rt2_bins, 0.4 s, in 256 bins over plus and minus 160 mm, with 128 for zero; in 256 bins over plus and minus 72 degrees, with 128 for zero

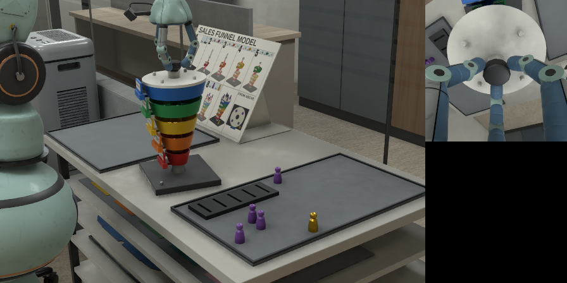R 364 42 1070, 1 -1 -100, 82 57 0, 33, tips 0 -24 147, 23 11 148, -21 13 147. Base. Camera -327 -1188 1389, 51 79 -34, 83 -55 -3

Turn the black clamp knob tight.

0 128 128 127 128 128 47 230 128 152 116 101 114 110 152 113 110 128 128 128
